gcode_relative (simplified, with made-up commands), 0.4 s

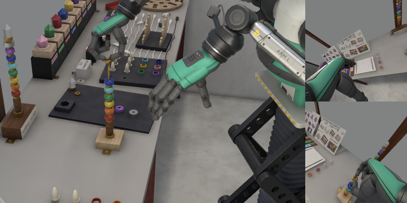R 527 -129 1085, 2 34 -94, 100 -6 0, 5, tips 18 32 107, 19 59 109, 7 45 66, -10 42 59, -21 41 53. L 432 250 1174, 0 0 -100, -100 0 0, 96, tips 15 12 123, 21 -106 124, 4 -106 125, -13 -107 122, -28 -104 102. Base. Camera 712 1075 1751, -21 -81 -55, -97 23 4

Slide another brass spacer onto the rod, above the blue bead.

T1 G91 G1 X0.3 Y0.0 Z-36.4 A0.0 B0.0 C0.0 S1.4
